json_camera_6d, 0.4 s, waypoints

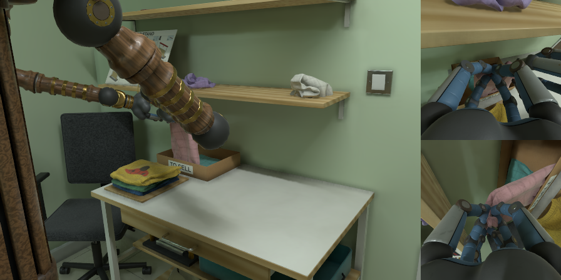R -118 -103 1580, 35 27 89, -83 52 17, 6, tips 0 -13 175, 10 1 173, 1 12 174, -10 -3 173. L -184 -128 1632, 87 19 46, 46 -65 -61, 4, tips 0 12 174, 11 3 173, -2 -12 175, -12 -1 175. Base. Camera 617, -4 -96 -28
{"right": {"position": [-0.118, -0.103, 1.580], "rotation": [0.421, 0.806, -0.415, -0.835, 0.524, 0.170], "gripper": 0.006, "thumb": [0.000, -0.013, 0.175], "index": [0.010, 0.001, 0.173], "middle": [0.001, 0.012, 0.174], "ring": [-0.010, -0.003, 0.173]}, "left": {"position": [-0.184, -0.128, 1.632], "rotation": [-0.184, -0.739, 0.648, 0.460, -0.647, -0.608], "gripper": 0.004, "thumb": [0.000, 0.012, 0.174], "index": [0.011, 0.003, 0.173], "middle": [-0.002, -0.012, 0.175], "ring": [-0.012, -0.001, 0.175]}, "base": [0.000, 0.000, 0.000]}

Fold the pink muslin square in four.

{"right": {"position": [-0.120, -0.101, 1.578], "rotation": [0.357, 0.776, -0.519, -0.876, 0.471, 0.102], "gripper": 0.000, "thumb": [0.000, 0.001, 0.166], "index": [-0.013, 0.000, 0.157], "middle": [0.000, -0.011, 0.158], "ring": [0.011, 0.000, 0.158]}, "left": {"position": [-0.184, -0.125, 1.631], "rotation": [-0.154, -0.726, 0.670, 0.462, -0.653, -0.601], "gripper": 0.000, "thumb": [0.000, -0.002, 0.165], "index": [-0.011, 0.000, 0.158], "middle": [0.000, 0.012, 0.157], "ring": [0.012, 0.000, 0.157]}, "base": [0.000, 0.000, 0.000]}
